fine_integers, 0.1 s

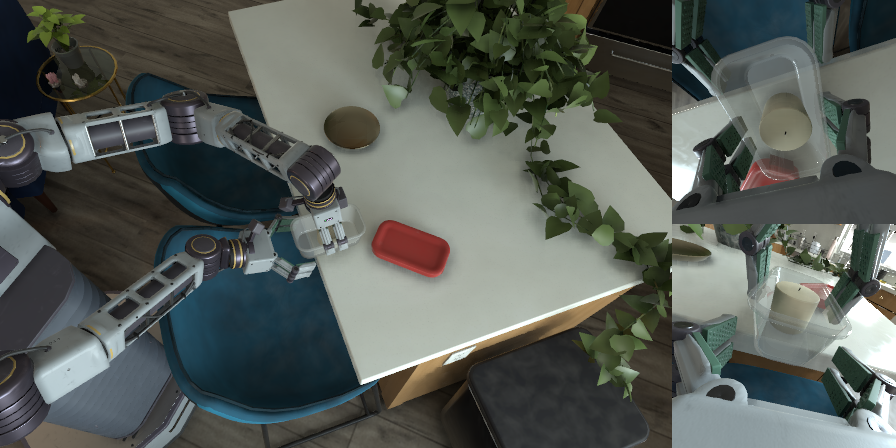R 594 415 919, 69 63 -34, 67 -74 0, 112. L 638 455 964, 9 9 -99, -68 74 1, 89. Camera 847 -9 1876, -19 46 -87, 92 40 1
59369,41463,91933,-21267,-8249,-14909,11191,63795,45468,96413,-10997,28214,769,8922

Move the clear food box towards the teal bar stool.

59333,41423,92044,-21205,-8185,-14931,7188,63788,45504,96216,-10997,28231,769,11200
